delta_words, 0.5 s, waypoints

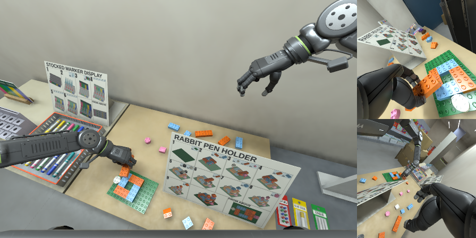R 219 281 322, -1 100 0, -100 -1 7, 51, tips 13 7 105, 20 71 105, 6 71 105, -8 34 56, -18 33 50. L -224 611 230, 0 100 0, -99 0 12, 26, tips 12 -19 104, 20 -57 105, 5 -57 105, -8 -36 47, -18 -35 43. Base. Head 0 52. Camera 703, 0 78 62, 100 0 0

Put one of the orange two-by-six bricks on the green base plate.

R right 0 tipaway 0 open 1t500500500m500500500r500500500l500500500 L right 21 down 1 near 28 cw 4 close 15t502478494i499511497m500511496r500500500l500500500 B500500500 E501501
